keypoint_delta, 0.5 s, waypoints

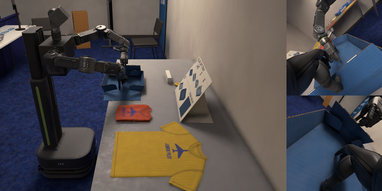R -160 797 1680, 1 100 1, 15 -1 99, 58, tips 14 -10 102, 13 86 105, 5 37 63, -8 34 56, -18 33 50. L -160 704 1823, 0 99 -14, -2 14 99, 28, tips 13 -11 91, 13 -67 91, 5 -37 62, -8 -34 56, -18 -33 50. Base. Camera 808, 0 46 89, 100 -1 0

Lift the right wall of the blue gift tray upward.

R500512496501500517496499489t502503501i501490503r500500500l500499500 L502502499499499496498500505t499499500i500500500m500500500r500501500l500500501 B500500500
